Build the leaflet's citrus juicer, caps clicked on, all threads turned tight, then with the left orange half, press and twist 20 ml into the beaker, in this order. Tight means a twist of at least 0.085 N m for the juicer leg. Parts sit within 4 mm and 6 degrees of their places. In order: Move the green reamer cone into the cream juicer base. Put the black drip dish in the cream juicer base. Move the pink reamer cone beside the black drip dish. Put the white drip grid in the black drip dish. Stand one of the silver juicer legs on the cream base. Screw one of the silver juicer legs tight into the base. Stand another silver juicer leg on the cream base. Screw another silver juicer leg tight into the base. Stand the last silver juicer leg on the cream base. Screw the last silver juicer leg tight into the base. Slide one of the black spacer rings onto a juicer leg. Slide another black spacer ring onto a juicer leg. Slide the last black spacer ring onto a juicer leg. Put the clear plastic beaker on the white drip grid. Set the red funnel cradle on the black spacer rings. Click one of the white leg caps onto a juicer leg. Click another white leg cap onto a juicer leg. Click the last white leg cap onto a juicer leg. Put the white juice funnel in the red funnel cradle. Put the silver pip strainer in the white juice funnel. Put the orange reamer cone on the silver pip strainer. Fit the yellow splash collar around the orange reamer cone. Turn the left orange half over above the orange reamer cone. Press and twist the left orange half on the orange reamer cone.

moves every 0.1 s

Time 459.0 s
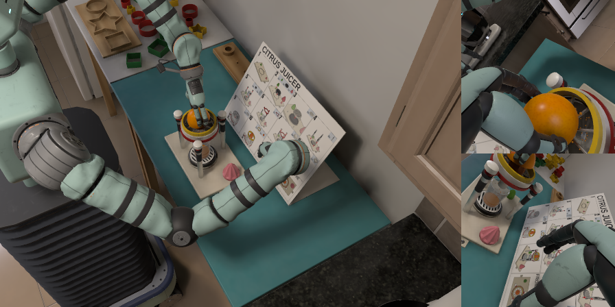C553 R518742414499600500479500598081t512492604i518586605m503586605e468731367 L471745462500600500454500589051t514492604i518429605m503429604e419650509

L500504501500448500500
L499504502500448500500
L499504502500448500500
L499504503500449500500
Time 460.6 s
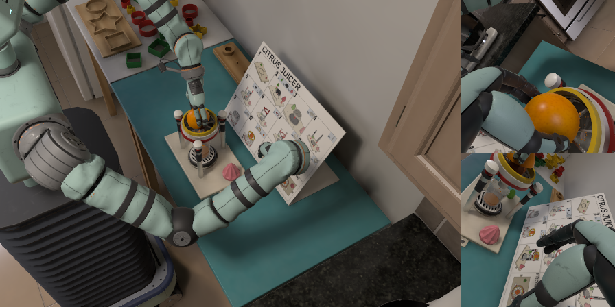C553 R519742414500600500479500598081t512492604i518586605m503586605e468731367 L471746462501600501476500597051t517493604i517429605m503429604e420652508

L499503502500545501500
L499503501500534501500
L499503500500507501500t498466492
L499504500500479501500
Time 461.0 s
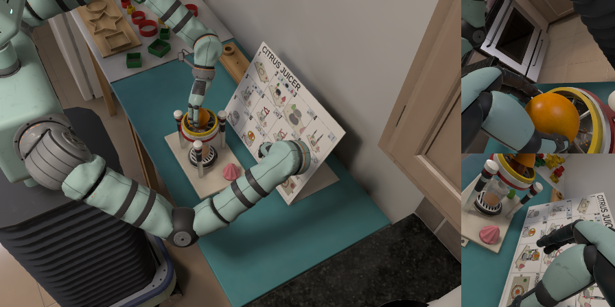C553 R519742413499600500479500598081t512492604i518586605m503586605e468731367 L472746463500600500518500598051t516493604i517429605m503429604e423659505

L498504500500461500500
L499503500500452500500
L499503501499449500500
L499503501499449500500
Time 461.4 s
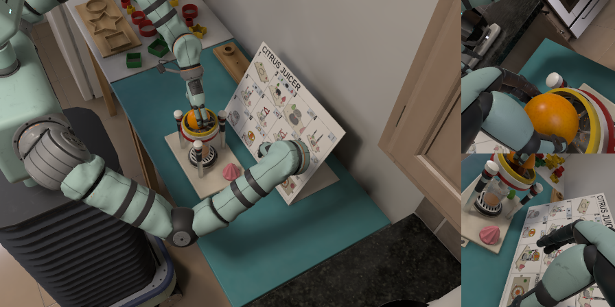C553 R518742413499600500479500598081t512492604i518586605m503586605e468731367 L471746462501600500454500589051t514492604i518429605m503429604e418650509

L499503501500454501500
L499503502500463501500
L498503503500479500500
L498503503500493500500
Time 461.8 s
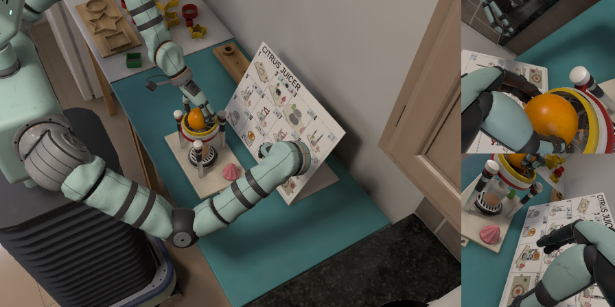C553 R519742413499600500479500598081t512492604i518586605m503586605e468731367 L472746462501600500415500553051t513492604i518429605m503428604e417646508

hold
Lt504466492
L498504502500502501500
L499504503500516501500
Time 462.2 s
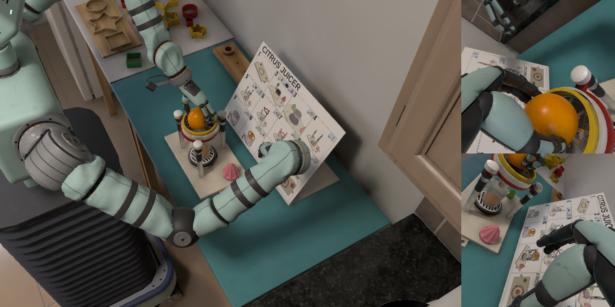C553 R519742414499600500479500598081t512492604i518586605m503586605e468731367 L472746462501600500415500553051t514492604i518429605m503428604e417646507

L499505504500533500500
L498505505500546500500
L498505505500553501500
L499505505500556501500
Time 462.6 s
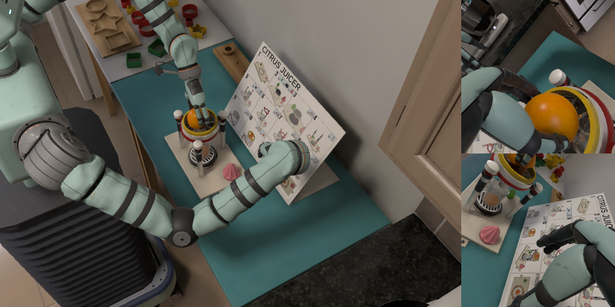C553 R518742414500600500479500598081t512492604i518586605m503586605e468731367 L471746463501600500464500593051t516492604i517429605m503429604e419651509

L500504505500556501500
L500504504501550501500
L500504503501538501500t498466492e513532488
L500504502500508501500e504518504
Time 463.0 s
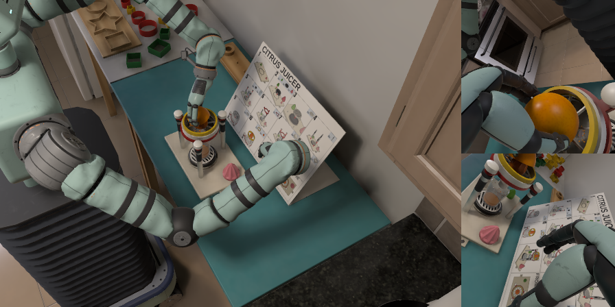C553 R519742413500600500479500598081t512492604i518586605m503586605e468731367 L472746464501600500534500594051t517492604i517429605m503429604e424663505

L499504501500478501500e493497518
L498504500500459500500e490484519
L499504499500449500500e487477515
L500504499500446501500
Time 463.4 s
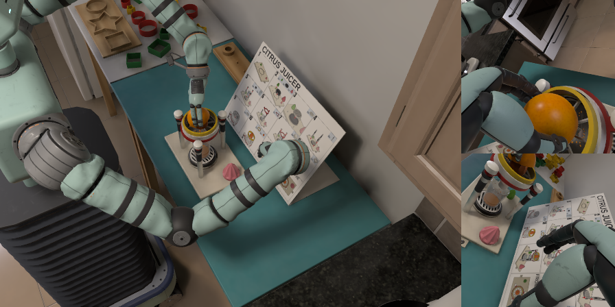C553 R518742414499600500479500598081t512492604i518586605m503586605e468731367 L471746463501600500483500599051t514492604i518429605m504428604e420656512

L501504499500446501500t502466492
L501504500500446501500
L501504501500446500500
L500504501500446500500
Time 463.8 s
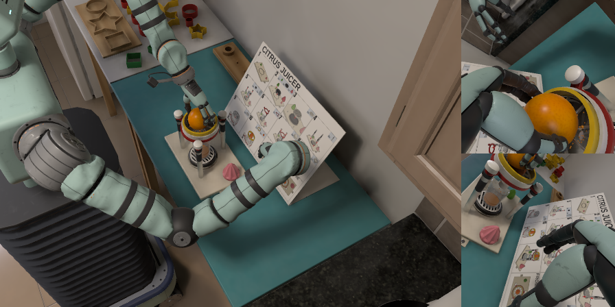C553 R519742413499600500479500598081t512492604i518586605m503586605e468731367 L472746462500600500417500555051t515492604i518429605m504428604e417646506

L500504502500447500500
L500504503500452500500e506500470
L499504503500463500500e507510490
L497504503500493501500e505513512
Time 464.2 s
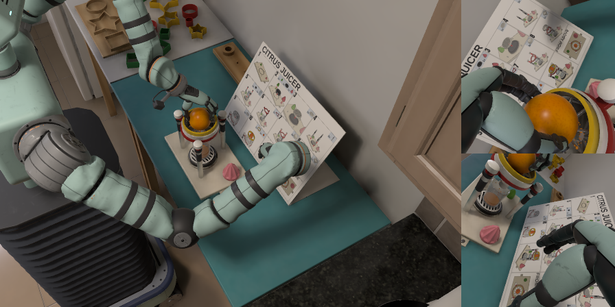C553 R519742413499600500479500598081t512492604i518586605m503586605e468731367 L473746462501600500401501490051t515492604i518429605m503428604e419644495

L496504504500523501500
L496504504500541501500
L496504504500550500500
L496504504499554500500
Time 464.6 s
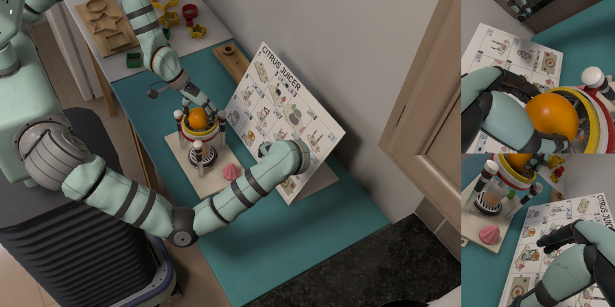C553 R518742414500600500479500598081t512492604i518586605m503586605e468731367 L472746462501600501409500541051t516492604i517429605m503429604e418647507

L497504504499554501500
L498504504500554501500e507516502
L499504504500554501500e510524502
L499504505500554501500e513528495
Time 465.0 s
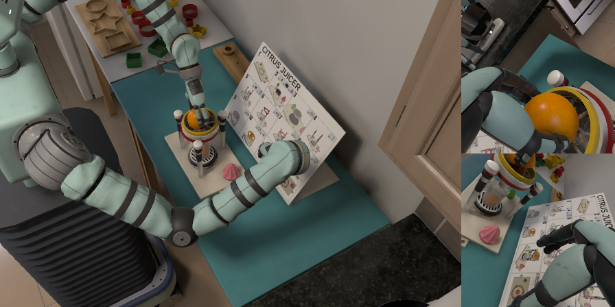C553 R518742413500600500479500598081t512492604i518586605m503586605e468731367 L471746463501600500467500595051t517492604i517429605m503429604e419652509

L499504505500553501500
L500504504500547501500
L500504503500536501500e512532490
L500504502501507501500e502516506
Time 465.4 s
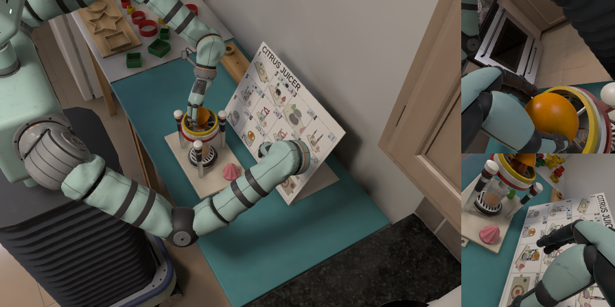C553 R519742414500600500479500598081t512492604i518586605m503586605e468731367 L472746464501600499535500594051t517492604i517429605m503429604e424663505

L499504501501477500500e495495515
L498504500500459500500
L499504499500450501500
L500504499500446501500
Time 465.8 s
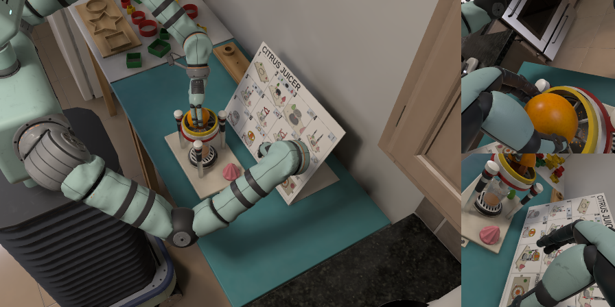C553 R518742413500600500479500598081t512492604i518586605m503586605e468731367 L471746463500600500483500599051t515492604i518429605m503429604e420656511

L500504500500445500500
L501503500500446500500
L501504500499446500500
L500504501500445500500
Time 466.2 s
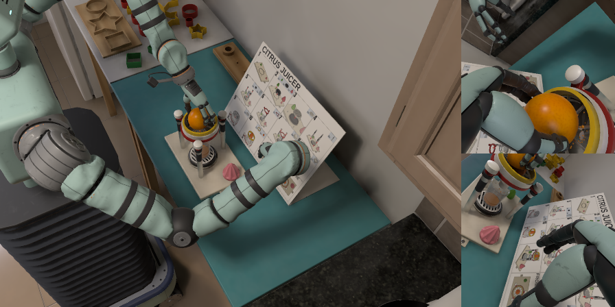C553 R519742413499600500479500598081t512492604i518586605m503586605e468731367 L472746462501600500417501555051t515492604i518429605m503429604e417646507

L500504502500447501500
L500504502500453500500e506498467
L499504502500463500500t502466492e506503476
L497504503500492501500
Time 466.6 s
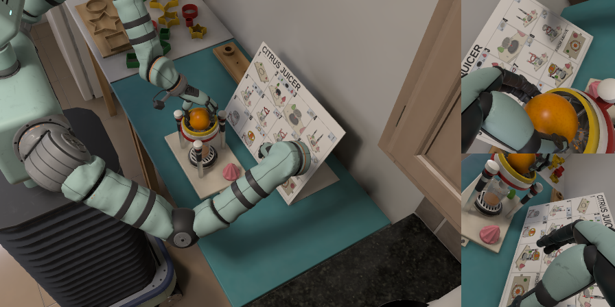C553 R519742413499600500479500598081t512492604i518586605m503586605e468731367 L473746462501600500401501490051t515492604i518429605m503428604e419643493

L496504503500523501500
L496504504500542500500
L495504504500551500500
L496504504500554500500
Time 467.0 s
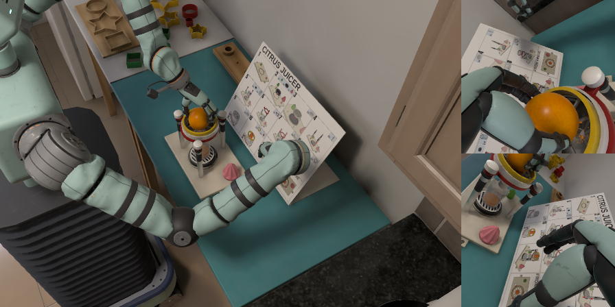C553 R518742414500600500479500598081t512492604i518586605m503586605e468731367 L472746462501600501409500541051t518492605i517429605m503429604e418646506

L497504504499554501500
L498504504500554501500
L498504504500554501500e510525503
L499504505500554501500
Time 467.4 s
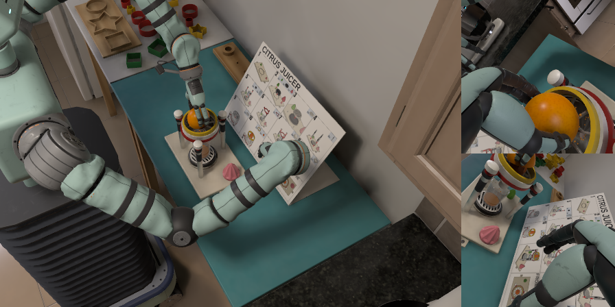C553 R518742413500600500479500598081t512492604i518586605m503586605e468731367 L471746463501600500468500595051t518492605i517429605m503429604e419652510

L499504505500553501500
L500504504500547501500
L500504503500536501500t498467492i500522496e513531487
L499504502501508501500e504517503
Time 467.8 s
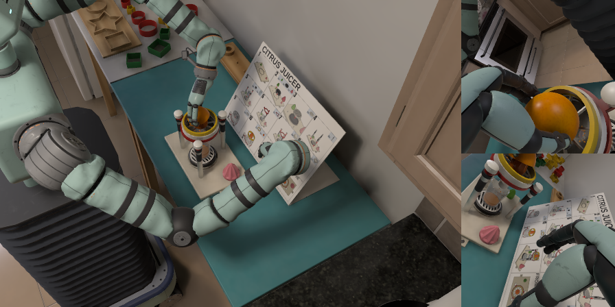C553 R519742413500600500479500598081t512492604i518586605m503586605e468731367 L472746464501600499535500594051t518492605i517429605m503429604e424664505

L499504501501480501500
L498504500500464500500
L498504499500455500500
L499504499500452501500
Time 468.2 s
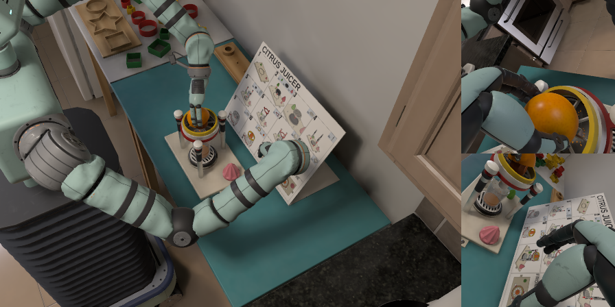C553 R518742414500600500479500598081t512492604i518586605m503586605e468731367 L471746463501600500489500599051t516492605i518429605m504429604e420658512

L500504500500453501500
L500503500500457500500
L499504501500465500500
L499504502500479500500
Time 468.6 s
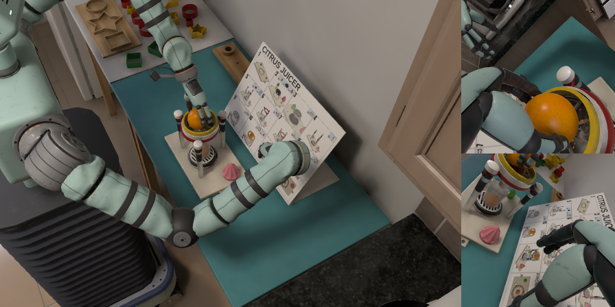C553 R519742413499600500479500598081t512492604i518586605m503586605e468731367 L472746462501600500433500575051t516492604i518429605m504429604e417649510

hold
hold
hold
L498501502
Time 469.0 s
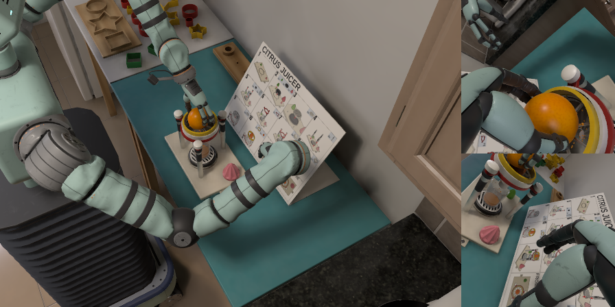C553 R519742413499600500479500598081t512492604i518586605m503586605e468731367 L472746462501600501429500570051t516492604i518429605m504429604e417648509

L498499500t501474495i499516498m500509499
Lt500491500i500505500m500503500
Lt500501500i500499500m500499500
Lt500501500i500499500
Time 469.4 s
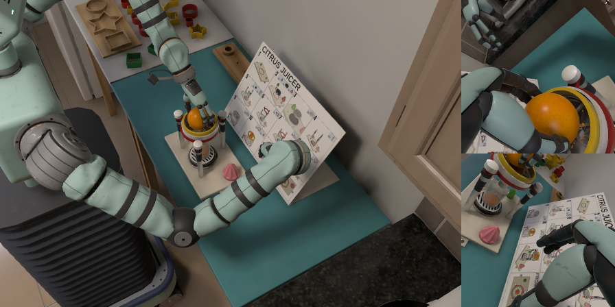C553 R519742414499600500479500598081t512492604i518586605m503586605e468731367 L472746462501600501429500570054t516494605i518428605m503428604e417647509

Lt500501500i500499500m500498500
Lt500501500i500498500m500498500
Lt499505499i500495500m500495500
Lt498511499i500488499m500488500
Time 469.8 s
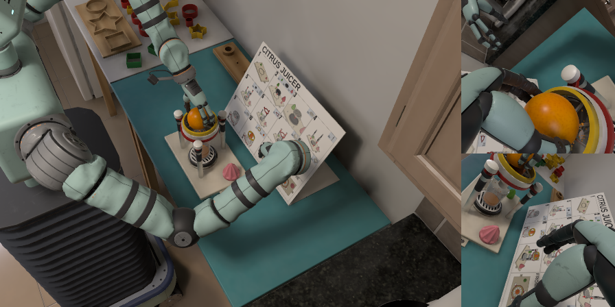C553 R519742414499600500479500598081t512492604i518586605m503586605e468731366 L472746462500600500429500570061t516497604i518424605m503424604e417647509

Lt497512500i499491500m500486501
Lt498507500i499494500m500493501
Lt499501500i499500500m500500501
Li500501500m500503500
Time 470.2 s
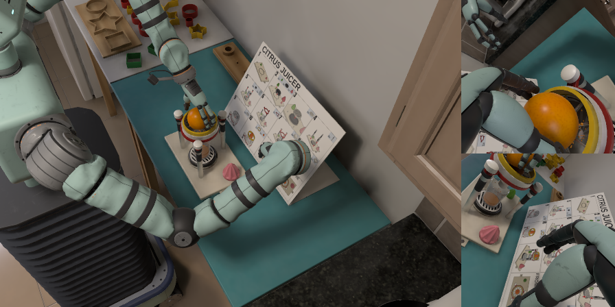C553 R519742414499600500479500598081t512492604i518586605m503586605e468731366 L472746462500600500429500570081t513508604i518415605m503413605e417647509

L498497500t500499500
L498493501t500499500
L499489501
L499488500
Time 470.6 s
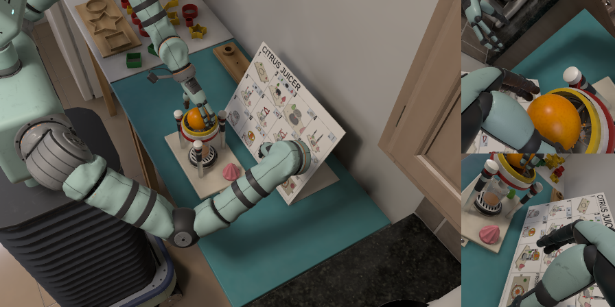C553 R519742414499600500479500598081t512492604i518586605m503586605e468731366 L472744462500600500429500570078t513506604i518415605m503415605e416645508

L498489500
L498492500
hold
hold
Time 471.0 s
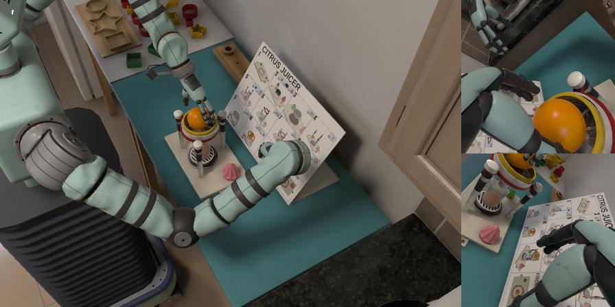C553 R519742413499600500479500598081t512492604i518586605m503586605e468731366 L471741462500600500428500570078t513506604i518415605m503415605e415643508

L499499501
hold
hold
L497498499503499496500t500499500i500501500m500501500
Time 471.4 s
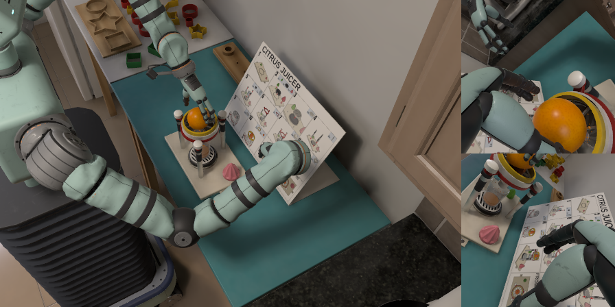C553 R519742414499600500479500598081t512492604i518586605m503586605e468731366 L472741462500600500429500570078t513506604i518415605m503415605e415643508

L495498497507498491500
L494499496509498489500
L494499496510498489500
L494499496510498488500
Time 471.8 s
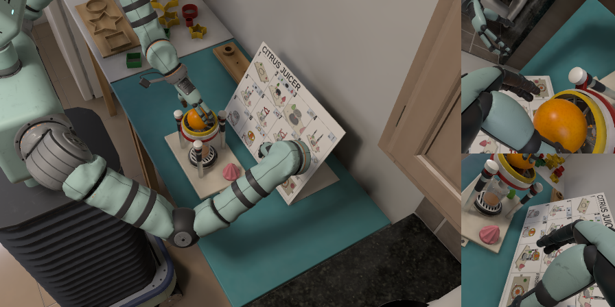C553 R519742414499600500479500598081t512492604i518586605m503586605e468731366 L470741461515598513427502568076t513505604i518416605m503416605e415640503

L495500497510498488500
L497504499508499491500
L499507501505499494500
L500509503
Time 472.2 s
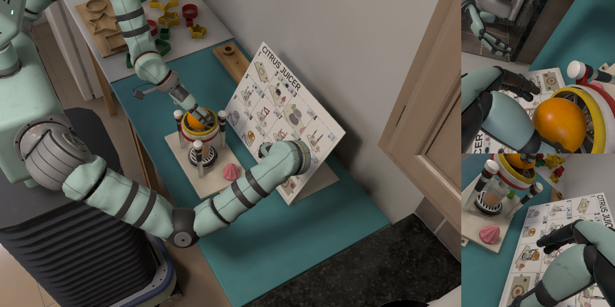C553 R519742413499600500479500598081t512492604i518586605m503586605e468731367 L470743461528593524426505567076t513505604i518416605m503416605e416640497

L501509503501500499500
L500505502
hold
hold
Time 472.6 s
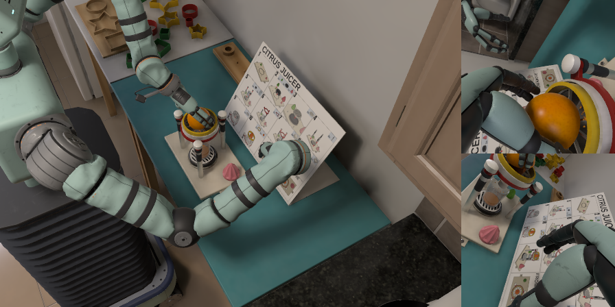C553 R519742414499600500479500598081t512492604i518586605m503586605e468731366 L471746462528593525426504567076t513505604i518416605m503416605e418643498

Lt500496500i500503500m500503500
Lt500491500i500509500m500508500
Lt499487500i500512500m500512500
Lt499489500i500511500m500512500
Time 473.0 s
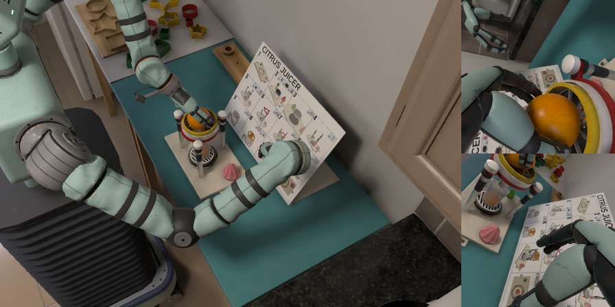C553 R519742414499600500479500598081t512492604i518586605m503586605e468731366 L471746461528592525426505567060t513497604i518425605m503424605e418643498

Lt500496500i500501500m500501500
Lt500492500i500503500m500499500
Lt501486499i500506500m500501499
Li500508500m500503499
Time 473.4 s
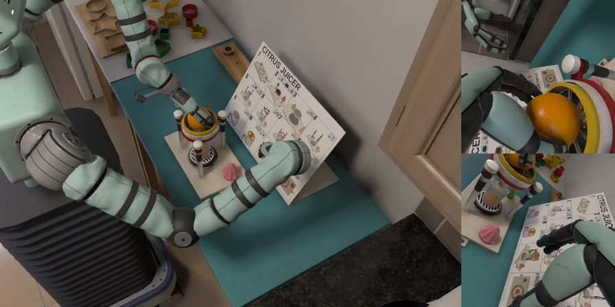C553 R519742414499600500479500598081t512492604i518586605m503586605e468731366 L471746462528593525426505567055t513493604i518426605m503425605e418643498

L499498501499500501500t501485499i500511499m500506499
L501496502495500505500m500507500
L502494503491500510500i499511500
L503493504489500513500t500485499
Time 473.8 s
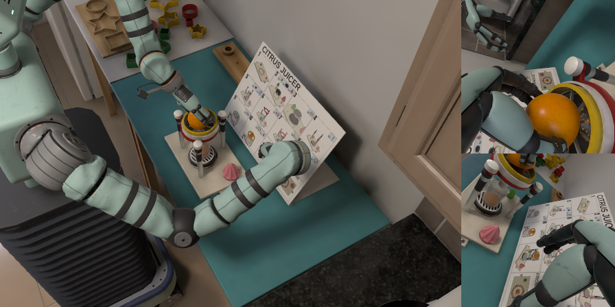C553 R519742413499600500479500598081t512492604i518586605m503586605e468731366 L471745462521596519425503566053t513493604i518428605m503427605e417643501

L503492505488500513500
L503492505488500513500
L502493504489500511500
L501495502493500507500
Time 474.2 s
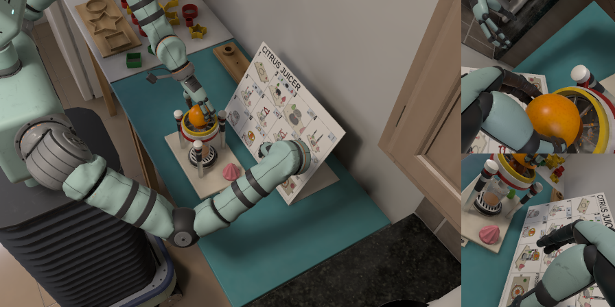C553 R519742414499600500479500598081t512492604i518586605m503586605e468731366 L473742463502600502425500566052t513492604i518428606m503428605e416644507

hold
hold
hold
L497502500500500499500t502476496i500516498m501508498
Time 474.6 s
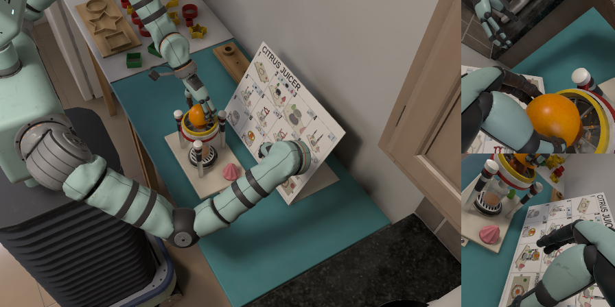C553 R519742413499600500479500598081t512492604i518586605m503586605e468731366 L473742463499600500425500566052t513492604i518428606m503428605e416644507

L497505501501500499500t503467492i499522496m501511498
L498505501t503466492i499523496
L499505500t503465491i499523496m500512498
L498505500
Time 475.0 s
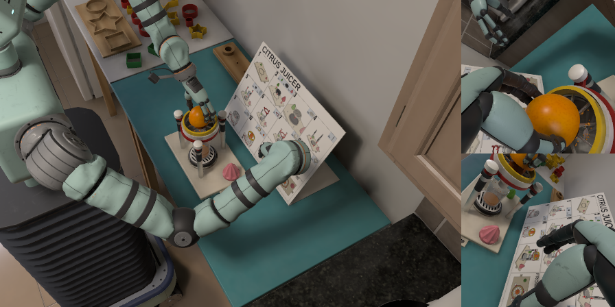C553 R519742414499600500479500598081t512492604i518586605m503586605e468731366 L473744463500600500425500566050t513491604i517429605m503429605e417646508

L498506500
L499506500500500500500
hold
hold
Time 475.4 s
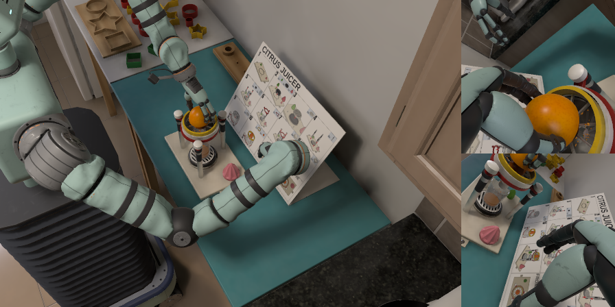C553 R518742414499600500479500598081t512492604i518586605m503586605e468731367 L473745463501600500425501566050t513491604i517429605m503429605e417646508

L499506501500517500500
L499506501500535500500
L499506502500546501500
L499506502501554501500
